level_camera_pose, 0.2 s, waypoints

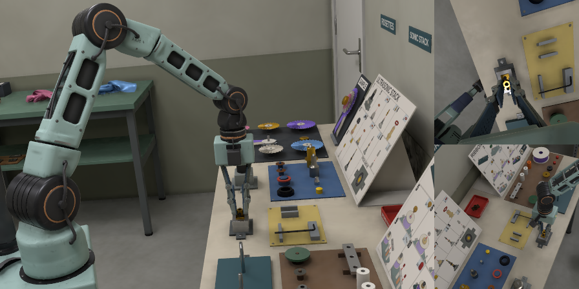R -1 586 1268, -1 100 0, 100 1 -6, 16. Base. Camera 646, -3 31 95, 100 10 0
R500646567499600500600501494016 B500500500

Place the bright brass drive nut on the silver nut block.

R500646567499600500600501494031
